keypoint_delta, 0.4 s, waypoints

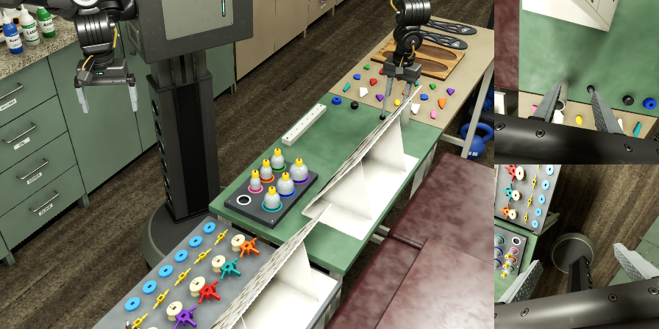R -355 743 1130, 0 100 0, -100 0 -3, 110. L 470 986 1531, -1 100 -1, -82 0 57, 48. Base. Camera 1125, -2 64 77, 100 2 0

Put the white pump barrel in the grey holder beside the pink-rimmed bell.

R500500500500501499500500499 L547510525501501501501500501 B500500500
